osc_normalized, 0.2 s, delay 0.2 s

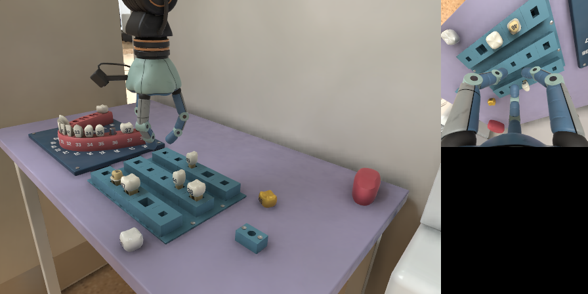R 415 -54 114, 1 0 -100, 88 48 1, 29, tips 0 -22 147, 20 11 147, -20 12 146. Base. Camera 94 -510 335, 68 62 -40, 68 -73 4

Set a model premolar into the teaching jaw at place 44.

[0.010, -0.097, -0.141, 0.014, 0.002, 0.078, 0.58, 0.000, 0.000, 0.000, 0.000, 0.000, 0.000, 0.000, 0.000, 0.000, 0.000, 0.000, 0.000]
